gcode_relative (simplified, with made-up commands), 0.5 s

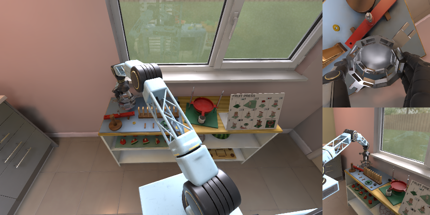R 926 240 138, 0 0 -100, 79 61 0, 145, tips 0 -86 177, 30 79 179, 0 82 178, -30 80 178. Camera 18 181 918, 66 -19 -72, -28 -96 0

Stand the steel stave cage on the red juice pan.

G91 G1 X-32.7 Y-90.7 Z63.8 A-0.2 B0.2 C-4.1 S130.2
